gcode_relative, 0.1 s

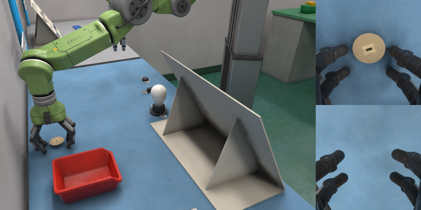R 426 -10 167, 0 0 -100, -34 94 0, 64, tips 19 -40 147, 18 40 147, -18 40 146, -18 -39 146. L 502 524 16, 0 0 -100, -91 -42 0, 54, tips 18 35 147, 18 -35 147, -18 -35 146, -18 35 147. Base. Camera 121 1111 515, 10 -86 -50, -99 -11 0

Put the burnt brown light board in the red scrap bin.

T1 G91 G1 X0.0 Y0.0 Z0.0 A0.0 B0.0 C0.0 S63.9
T2 G91 G1 X0.0 Y0.0 Z0.0 A0.0 B0.0 C0.0 S46.5
T2 M100 (thumb) 0.0 -4.1 0.0
T2 M100 (index) 0.0 4.6 0.0
T2 M100 (middle) 0.0 4.2 0.0
T2 M100 (ring) 0.0 -4.6 0.0
